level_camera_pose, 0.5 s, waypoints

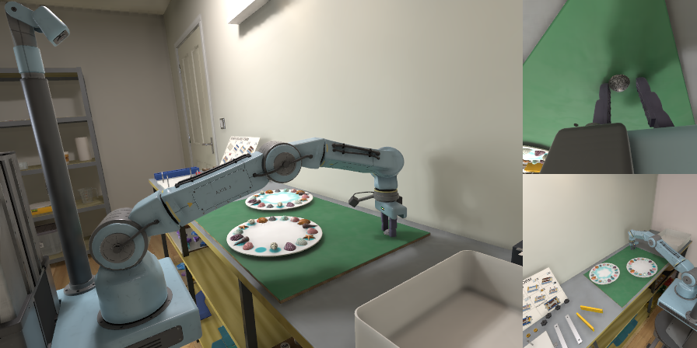R 342 358 805, 0 100 0, 7 0 -100, 34. Camera 1221, -2 20 98, 100 9 0
R586589451500600500507500400034

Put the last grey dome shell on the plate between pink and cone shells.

R587590436500600500507500400034
